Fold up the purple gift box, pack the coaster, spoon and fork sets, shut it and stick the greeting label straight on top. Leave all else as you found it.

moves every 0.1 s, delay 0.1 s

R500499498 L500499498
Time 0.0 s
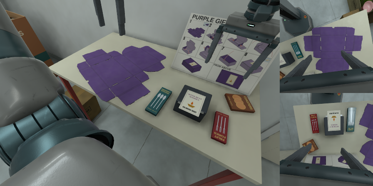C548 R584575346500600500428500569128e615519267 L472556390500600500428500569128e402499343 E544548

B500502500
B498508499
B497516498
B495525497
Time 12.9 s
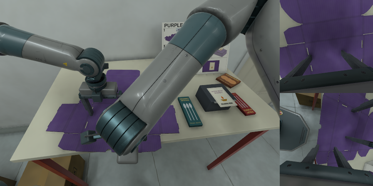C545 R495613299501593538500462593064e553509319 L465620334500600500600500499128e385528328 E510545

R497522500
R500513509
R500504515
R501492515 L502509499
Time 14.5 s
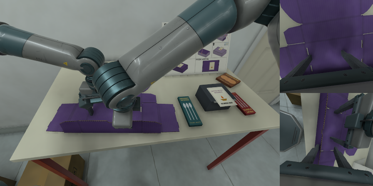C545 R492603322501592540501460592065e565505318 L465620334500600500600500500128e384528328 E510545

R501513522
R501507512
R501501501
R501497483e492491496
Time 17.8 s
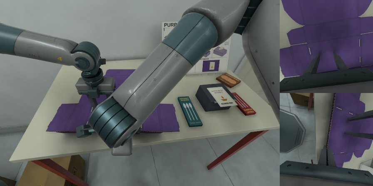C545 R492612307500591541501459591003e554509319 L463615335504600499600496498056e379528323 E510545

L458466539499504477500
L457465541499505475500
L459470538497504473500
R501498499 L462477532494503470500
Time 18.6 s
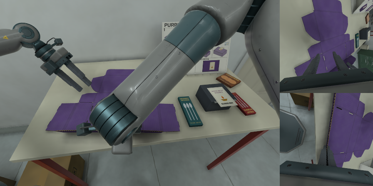C545 R492610307500592539501461592003e557509319 L439600357561578486579438497056e352545295 E510545

R503459503490499507500 L470495518484500462500
R503457502489499507500 L468494518484500462500
R503457502489499507500 L467494518484500462500
R503458502490499507500 L471495516485500464500e527536538
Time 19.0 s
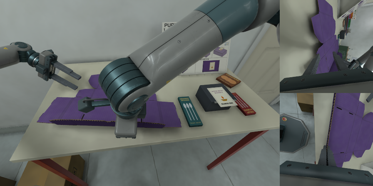C545 R493596308492596527503473596003e576504316 L426598364589536473540410514056e355557302 E510545

R502464502491500506500 L496497507489500474500e520525526
R502472501493500505500 L525499495
R502483500 L547500485
L555501481
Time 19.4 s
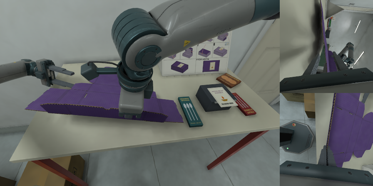C545 R493585309486598517504483599003e585504314 L426598366595506471514404525056e359563306 E510545

L556502481
L555502482
L547502484
R501499499500500501500 L537501487e502500503
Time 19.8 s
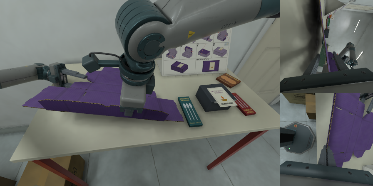C545 R493584309485598516504484599003e586504314 L442599362595506470513404525056e358563305 E510545

L523500492e502498503
hold
hold
hold
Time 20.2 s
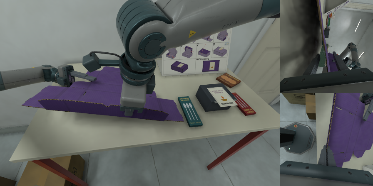C545 R494584309485597516504484599003e586504314 L451599359595506470514404525056e358562305 E510545

hold
L501499498500500500460
L501499498500500500460
L501499499500500500460
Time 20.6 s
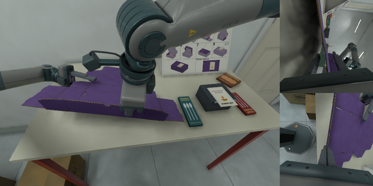C545 R494584309485598516504484599003e586504314 L451599359595506470514404525039e358562305 E510545

L501499499500500500476
hold
hold
R500501500 L501499501503500499500
R499504502501500500500 L501500504509501499500
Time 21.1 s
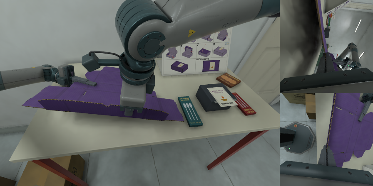C545 R494584309485598516504484599003e586504314 L451599359595506470514404525003e358562305 E510545

R497509506503500500500 L500501509518502498500
R496514510504500499500 L499503513528503497500
R494519513505501498500 L499504516538504496500
R493522515506501497500e478504507 L499505518545505496500e507501510
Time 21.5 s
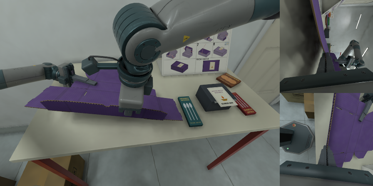C545 R493587312487597519504481598003e582505315 L451600362595511469513401504003e360563308 E510545

R493525518507501497500 L498506518550505496500e505500507
R493525519508501497500 L497507517552505496500e501500501
R492526519508501497500 L496508515554504496500e496502494
R492526519508501497500 L496509513555504496500e493504490
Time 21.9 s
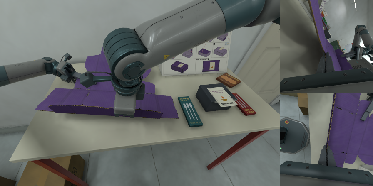C545 R491595317492596525503475597003e576506317 L450602367594520472507410458003e361563309 E510545

R492526519508501497500 L495511511554503495500e490506485
R493526519508501497500 L495513509552502496500e488507482
R493523517507500497500 L495513507548502496500e489508483
R494521515507500498500 L495512505543501496500e489508482
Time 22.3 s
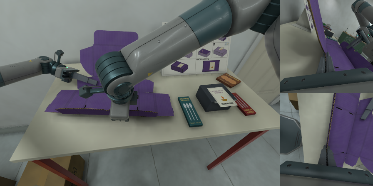C545 R488606325497594535503466594003e565511320 L448607372594530485500456410003e357565303 E510545

R495517512506500498500 L496511503535501497500
R497513509 L497509502527500498500
R498507505 L498506501518500499500
R500503502502500500500
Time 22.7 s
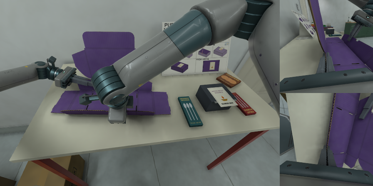C545 R486611329500592540502460592003e561513321 L447610373595530495498491400003e355567299 E510545

R500501500 L500503500505500500500
hold
hold
hold
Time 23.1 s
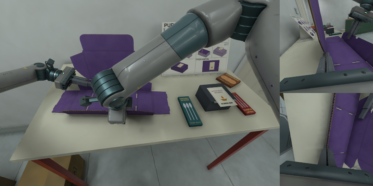C545 R486612330500591541502459591003e559514322 L446610374595530497498499400003e354567299 E510545

R501499499500500500540 L501504500
R503499499499500501540 L501504499500500500500
R515499501495501506540
R529498503490501512540
R540498505486502517540
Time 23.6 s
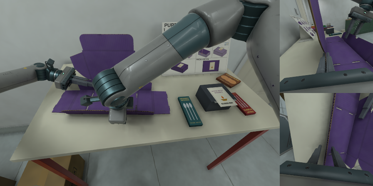C545 R487612330499592540503460592043e563514322 L447610374596529497498499400003e354567299 E510545

R544497505484502520540e603527490
R544497505484502520540
R543497505484502520540
R543496506484502520540
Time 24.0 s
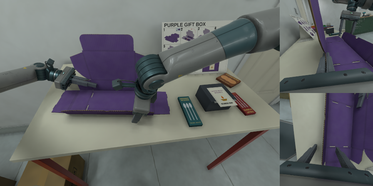C545 R500611332480595524511478597083e594522319 L446610374595530497498499400003e353567298 E510545

R542496509485504519519
R536497526490513514500e554526474
R528498545495523508500e525512486
R517498557498527503500e503501498
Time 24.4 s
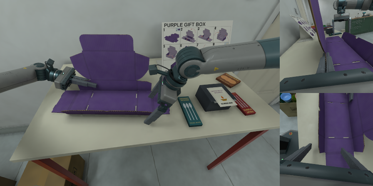C545 R513610335461591510519497598128e621534309 L446610374595530497498499400003e353567299 E510545

R509498558499525501500e490498506
R498498548500510500500
R489499536501493500500
R481500522501477500500
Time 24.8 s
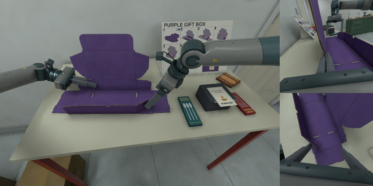C545 R517610354462591518544501590128e621534310 L446610374596529499499499400003e353567298 E510545

R476501509501468500500
R475502488501469500500
R472501469501473501500
R475501467500481502500
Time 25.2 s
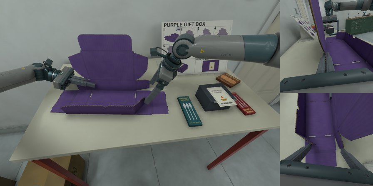C545 R513610359460591508519500598128e614539314 L444610373595530497497499400004e353567298 E510545

hold
R498500491500496501500 L503504499
hold
hold
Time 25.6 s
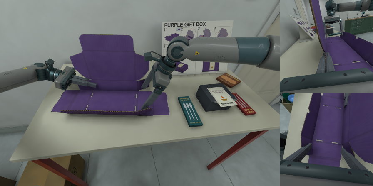C545 R507611351458591501503500600128e613541316 L446610374596529497497500400003e354567299 E510545

hold
R513499507500500501460
R526499516500500502460
R542499529500501503460
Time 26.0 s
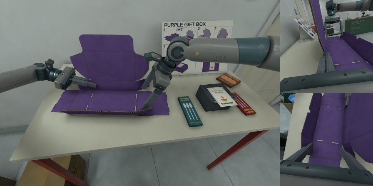C545 R507611351458591501502500600108e613541316 L446610374596529497497500400003e354567299 E510545

R549500540500501504472e524513487
R541500552500501504500
R522500558501500505500
R489500544
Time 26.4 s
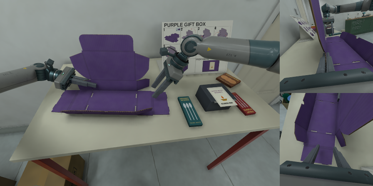C545 R521611363454589501503500600060e620545312 L446610374596529497497500400003e353567299 E510545

R463500520
R458499486501501499500
R467499460501501498500
R475499447500501497500
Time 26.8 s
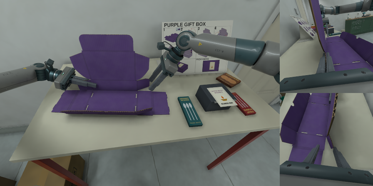C545 R515611373452588501503500600060e612548317 L446610373596529497497499400003e353567298 E510545

R474498446500500498500e497484500
R465499459e483486507
R456499474500499499500
R452500489499499498500
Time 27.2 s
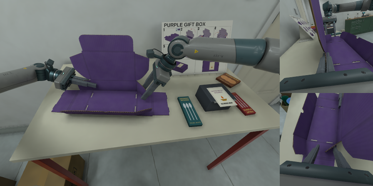C545 R503611356454589502504499600060e609541318 L446611374596529497496500400003e353567299 E510545

R457500496499499496500
R488500498
R524499495
R551499489
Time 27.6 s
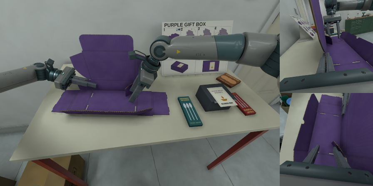C545 R492611354458591501503500600060e600540322 L446610374596529497497499400003e354567298 E510545

R561499483e554499474
R558499473500500500500e553497471
R553499467
R543500467
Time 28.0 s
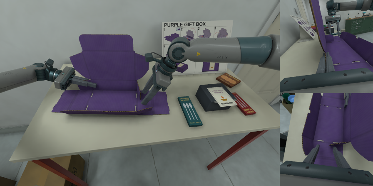C545 R511611348457590502504499600060e620539311 L446610374595530498498500400003e353567298 E510545

R533500474
R520500483
hold
hold
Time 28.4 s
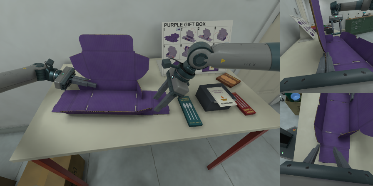C545 R521611340457590502504499600060e628539306 L446610374595530498498500400003e353567298 E510545

hold
hold
R502499492500502500540
R504499484500505500540
